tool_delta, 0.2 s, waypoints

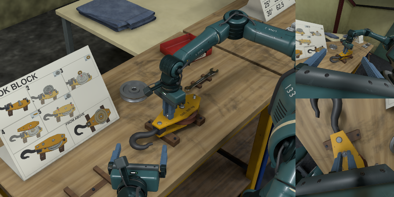R 73 912 1034, -1 100 1, -63 -1 77, 16. L -18 735 694, 13 7 99, 99 -7 -12, 110. Base. Camera 996, 0 63 78, 100 0 0

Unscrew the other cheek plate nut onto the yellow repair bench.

R503498500500501445484 L500500499 B500500500
